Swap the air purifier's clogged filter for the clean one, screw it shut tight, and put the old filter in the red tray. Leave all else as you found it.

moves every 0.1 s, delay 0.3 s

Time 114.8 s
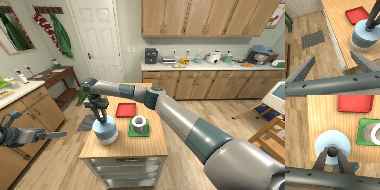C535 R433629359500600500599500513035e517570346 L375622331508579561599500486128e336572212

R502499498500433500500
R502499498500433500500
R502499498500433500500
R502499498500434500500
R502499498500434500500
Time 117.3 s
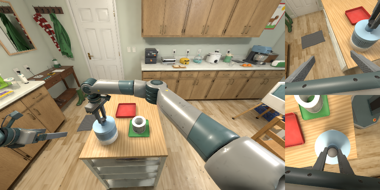C535 R433630359500600500470500405035e517562346 L375623331509579561599500486128e337572211

hold
hold
R502499499500500500500
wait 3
R502499499500508500513
R502499498500517500500
R502499498500529500500
R502499499500539500500
R501499499500550500500
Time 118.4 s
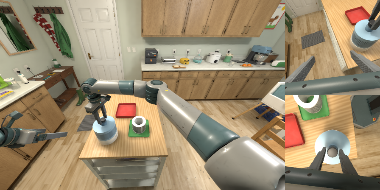C535 R433630359500600500462500407048e517562347 L375623331508579561599500486128e336572212

R501499499500558500500
R501499499500563500500
R502499499500564500500
R502499499500565500500
R502499499500565500500
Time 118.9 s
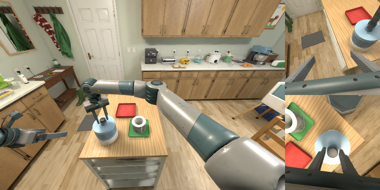C535 R433630359500600500409500459048e517563347 L375623331509579561599500486128e336572212

R501499499500565500500
R501499499500564500500e497507498
R501498499501564500500
R501499499501564500500
R502499499501565500500
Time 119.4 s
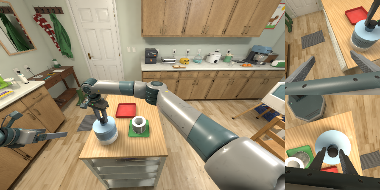C535 R433630359500600499416501554048e517564346 L375623331508579561599500486128e336572212

R502499499500565501500
R502499499500565501500
R501499499500564501500
R501499499500564500500
R501499499500564500500e495509497
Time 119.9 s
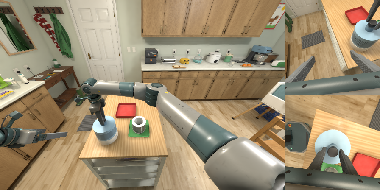C535 R433630359500600500499500600048e517566346 L375623331508579561599500486128e336572212

R501499499500565500500
R501499499500565500500
R502499499501565500500
R502498499500564500500
R502499499500564500500
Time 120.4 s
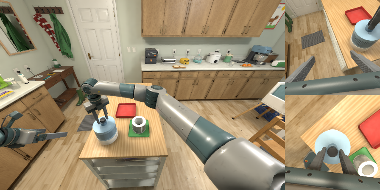C535 R433630359500600500583500555048e517570346 L375623331508579561599500486128e336572211

R502499499500565500500
R501499499500565500500
R501499499500565500500
R501499499500564500500
R502499499500563500500e494511496
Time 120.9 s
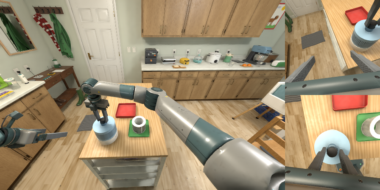C535 R433630359500600500587500451048e517572345 L375623331508579561599500486128e336572211

R502499499500554500500
R502499499500543500500
R501499499500526500500
R501499499
hold
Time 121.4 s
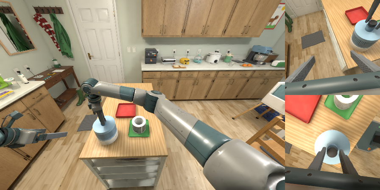C535 R433630359500600500528500404048e516576344 L375623331508579561599500486128e336572212

hold
R502499499500500500460
R502499499500500500460
R502499499500500500461
hold
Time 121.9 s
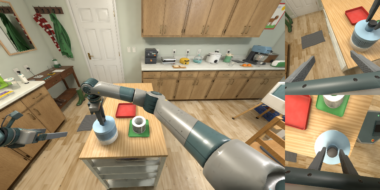C535 R433630359500600500517500401039e516576344 L375623331508579561599500486128e336572212

R502499498500499500500
R502499498500492500500
R502499498500484500500
R502499498500471500500
R502499498500460500500
R502499498500448500500
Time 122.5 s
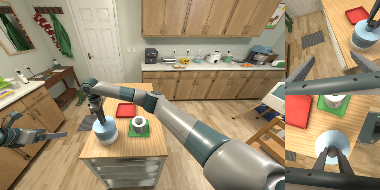C535 R433630359500600500525500403035e516576344 L375623331508579561599500486128e336572211

R502499498500440500500
R502499498500435500500
R502499498500433500500
R502499498500433500500
R502499498500433500500
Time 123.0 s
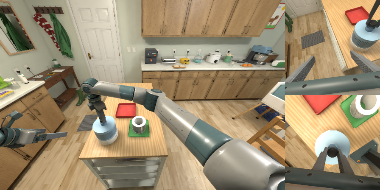C535 R433630359500600500585500448035e516573345 L375623331509579561599500486128e336572211

R502499498500433500500
R502499498500433500500
R502499498500433500500
R502499498500433500500
R503499498500433500500
